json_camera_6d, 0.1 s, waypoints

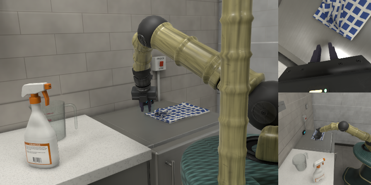R 33 78 1192, 11 79 61, 99 0 -17, 25. Camera 401, -5 -98 -21
{"arm": {"position": [0.033, 0.078, 1.192], "rotation": [0.135, -0.617, 0.775, 0.985, -0.001, -0.172], "gripper": 0.025}}

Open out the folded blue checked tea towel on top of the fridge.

{"arm": {"position": [0.063, 0.095, 1.233], "rotation": [0.199, -0.596, 0.778, 0.971, 0.012, -0.240], "gripper": 0.025}}
